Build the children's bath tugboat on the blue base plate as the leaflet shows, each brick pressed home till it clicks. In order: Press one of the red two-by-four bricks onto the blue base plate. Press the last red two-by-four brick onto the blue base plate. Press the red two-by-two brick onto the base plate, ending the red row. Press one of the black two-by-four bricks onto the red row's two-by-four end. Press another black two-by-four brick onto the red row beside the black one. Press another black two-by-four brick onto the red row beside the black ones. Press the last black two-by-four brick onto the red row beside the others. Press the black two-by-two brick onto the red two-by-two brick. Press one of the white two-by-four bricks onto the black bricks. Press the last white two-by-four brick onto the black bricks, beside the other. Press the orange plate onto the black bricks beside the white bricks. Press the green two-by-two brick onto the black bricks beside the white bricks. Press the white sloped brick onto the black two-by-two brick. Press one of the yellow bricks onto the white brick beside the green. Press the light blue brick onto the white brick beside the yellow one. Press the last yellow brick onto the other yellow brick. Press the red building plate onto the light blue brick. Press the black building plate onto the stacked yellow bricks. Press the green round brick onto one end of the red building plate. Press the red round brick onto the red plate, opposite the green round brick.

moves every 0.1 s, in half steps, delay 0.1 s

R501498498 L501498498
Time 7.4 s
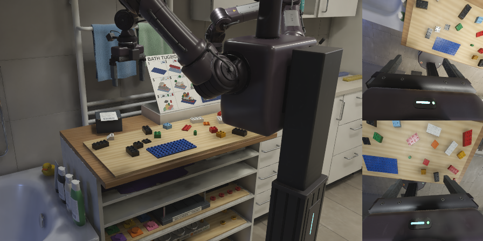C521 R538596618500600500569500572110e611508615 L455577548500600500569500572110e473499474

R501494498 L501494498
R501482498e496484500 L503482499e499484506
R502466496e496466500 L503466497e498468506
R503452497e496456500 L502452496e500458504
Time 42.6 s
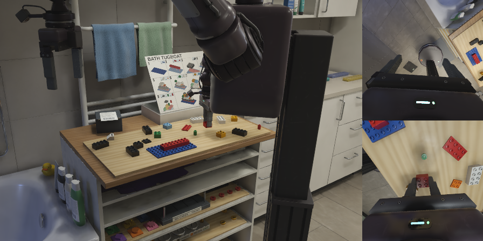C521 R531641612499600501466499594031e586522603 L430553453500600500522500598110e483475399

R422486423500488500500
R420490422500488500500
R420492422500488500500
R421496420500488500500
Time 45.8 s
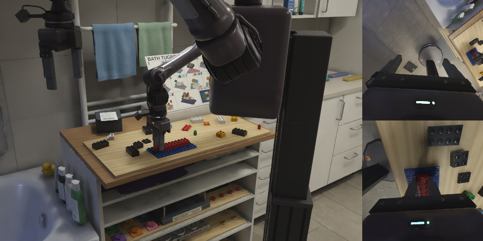C521 R479649564500600500444500583031e530547607 L430553453500600500522500598110e484476399

R503516499
R502516501
R502508501
R503502499
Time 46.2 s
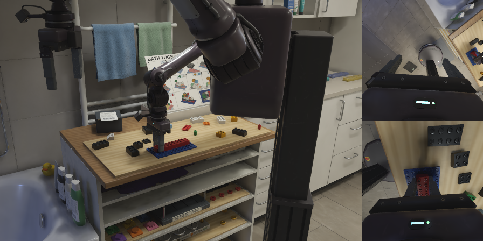C521 R479650564500600500444499583031e530548607 L430553453500600500522500598110e484476399

R503500499
hold
hold
hold
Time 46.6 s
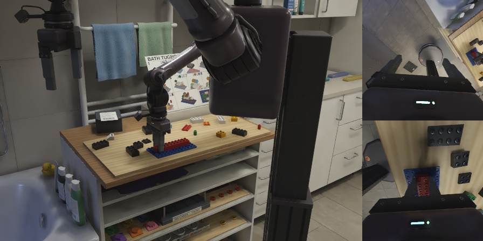C521 R479650564500600500444500583031e531548607 L430553453500600500522500598110e484476399

R503500499500500500540
R503500499500500500540
R503500499500500500540
R503500499500500500540
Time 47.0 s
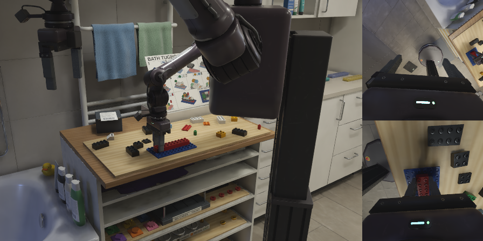C521 R479650564500600500444500583031e531547607 L430553453500600500522500598110e484476399

R503500499500500500540
R500498500500500500532
hold
R501498498
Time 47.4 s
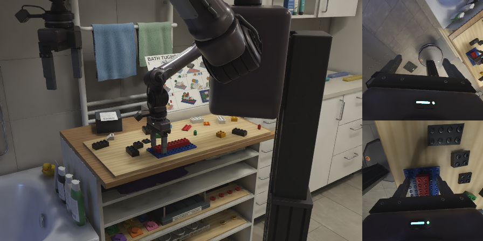C521 R479650565500600500444500583073e531548607 L430553453500600500522500598110e484476399

R503496499
R503486499
R499472497
R480462496500502500500
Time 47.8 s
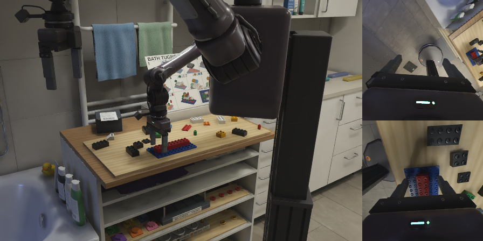C521 R480649565500600500444500583078e531547607 L430553453500600500522500598110e484476399

R457458493
R435468489500502500500
R418484489500504500500e430504470
R419496487500504500500e428506465
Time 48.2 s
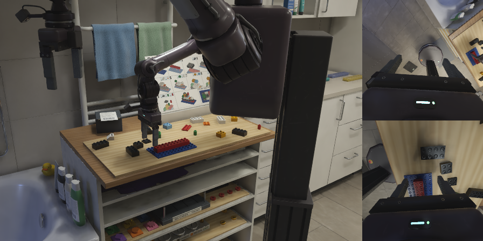C521 R468641563500600500445500584078e525546606 L430553453500600500522500598110e484476399

R427500488502504501500e438504467
R449506493
R469508496
R488506497
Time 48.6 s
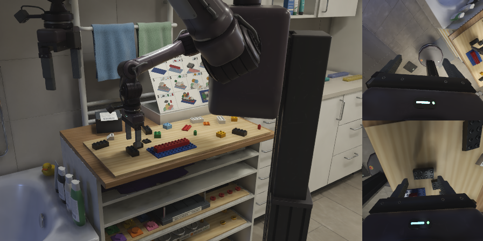C521 R454642562500600500447500585078e513547599 L430553453500600500522500598110e484476399

hold
hold
hold
hold
hold
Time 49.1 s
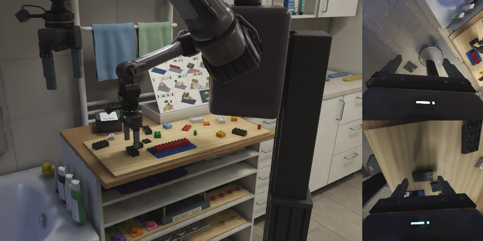C521 R453643561500600500447500585078e511547598 L430553453500600500522500598110e484476399

R504500500
hold
hold
hold
R502516501
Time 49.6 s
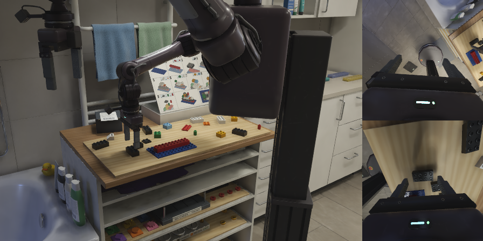C521 R453643561500600500447500585078e512548598 L430553453500600500522500598110e484476399

R502532501
R503538499500502500500
R500534500
R502522501
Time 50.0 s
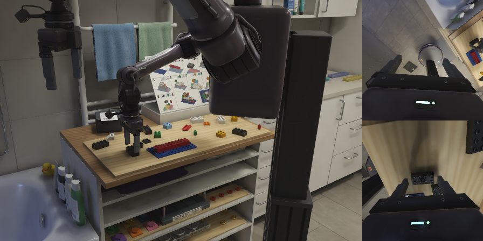C521 R453649562500600500448500585078e511550597 L430553453500600500522500598110e484476399

hold
hold
hold
R501498498500500500460
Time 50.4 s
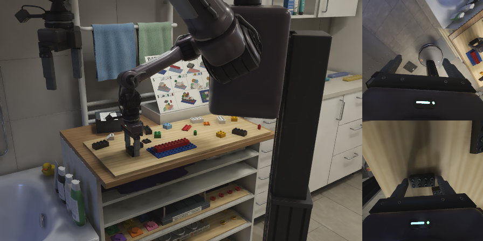C521 R453652562500600500448500585078e511551597 L430553453500600500522500598110e484476399

R501498498500500500460
R501498498500500500460
hold
hold
hold
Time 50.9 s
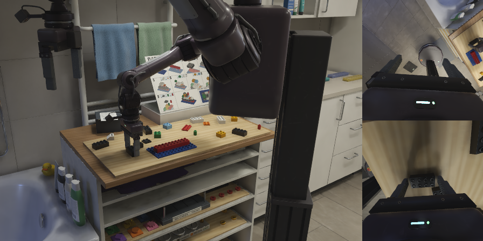C521 R453651562500600500448500585078e511551596 L430553453500600500522500598110e484476399

R503498499500500500460
R503498499500500500460
R503498499500500500490
R503498499500500500490
R503490499500500500490
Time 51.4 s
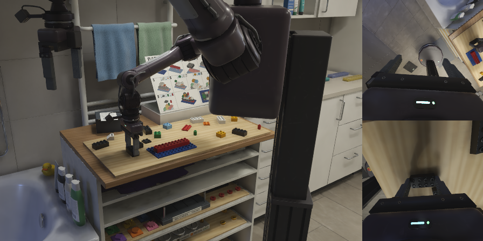C521 R453651562500600500448500585063e511551596 L430553453500600500522500598110e484476399

R503472499
R517454505
R541440516500498500500
R567440527
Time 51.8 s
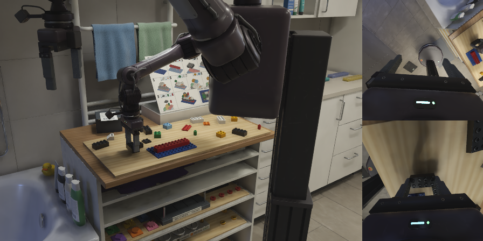C521 R454646562500600500448500585063e513549598 L430553453500600500522500598110e484476399

R588454533500498500500
R599468538
R601480539500498500500
R602488537501496498500
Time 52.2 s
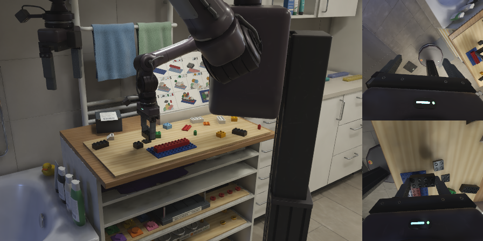C521 R472636569499600500447499585063e530543608 L430553453500600500522500598110e484476399

R602494537499496497500
R599498538
R598504536500498500500
R580510528
